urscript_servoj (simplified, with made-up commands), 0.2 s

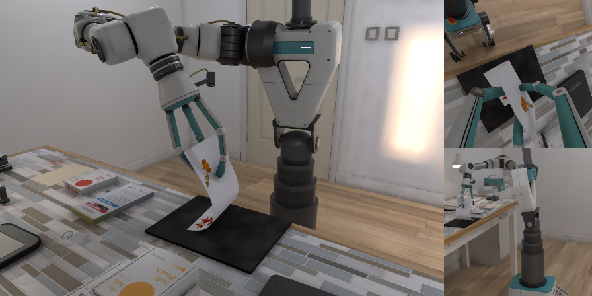R joints 109 47 -100 106 -68 65 -160, 497 -21 910, -3 43 -90, 83 51 22, 0, tips 0 -3 201, 6 6 200, -5 4 201. Torso joints 246. Base. Camera 1022 288 1168, -83 -46 -32, -48 88 -2
servoj([1.8944, 0.8234, -1.7534, 1.8559, -1.1822, 1.1363, -2.7893])
rq_move(255)
set_thumb([0.000, -0.003, 0.201])
set_index([0.006, 0.006, 0.200])
set_middle([-0.005, 0.004, 0.201])
set_torso([0.246])
set_base([0.000, 0.000, 0.0000])

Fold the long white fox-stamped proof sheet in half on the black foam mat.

servoj([1.7253, 0.9377, -1.7045, 1.8706, -1.1086, 0.9855, -2.9761])
rq_move(247)
set_thumb([0.000, 0.010, 0.196])
set_index([-0.007, -0.004, 0.195])
set_middle([0.009, -0.005, 0.195])
set_base([0.000, 0.000, -0.0001])
